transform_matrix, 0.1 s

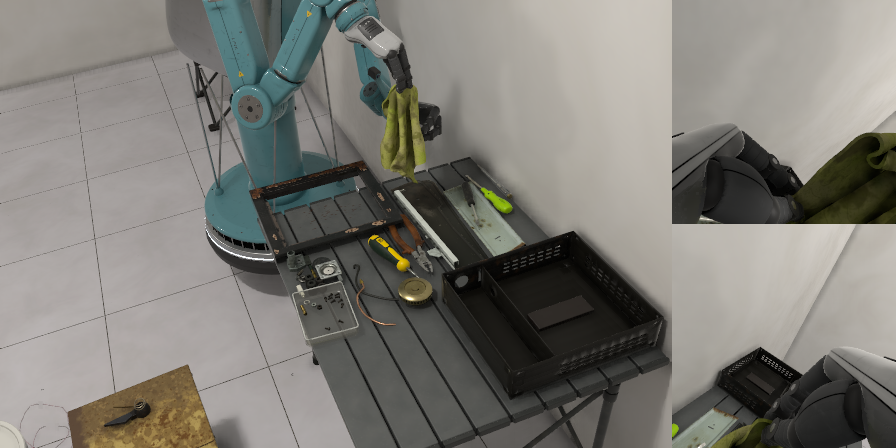R 507 -257 315, 30 14 -94, 78 -61 15, 0, tips 16 40 125, 22 53 126, 3 48 126. L 522 -207 179, 31 -95 3, -95 -31 0, 0, tips 15 -42 125, 22 -51 125, 5 -51 125. Camera 947 -1327 906, -39 68 -62, 90 43 -10
right matrix: 0.552 0.778 0.300 0.507 0.780 -0.609 0.143 -0.257 0.294 0.155 -0.943 0.315; gripper: 0.000; thumb: 0.016 0.040 0.125; index: 0.022 0.053 0.126; middle: 0.003 0.048 0.126
left matrix: -0.009 -0.951 0.309 0.522 0.031 -0.309 -0.950 -0.207 0.999 0.001 0.032 0.179; gripper: 0.000; thumb: 0.015 -0.042 0.125; index: 0.022 -0.051 0.125; middle: 0.005 -0.051 0.125

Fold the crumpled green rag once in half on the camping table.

right thumb: 0.020 0.079 0.104; index: 0.019 0.026 0.112; middle: 0.005 0.035 0.118
left matrix: -0.009 -0.951 0.309 0.522 0.031 -0.309 -0.950 -0.207 0.999 0.001 0.033 0.179; thumb: 0.020 -0.078 0.105; index: 0.018 -0.028 0.113; middle: 0.005 -0.039 0.119
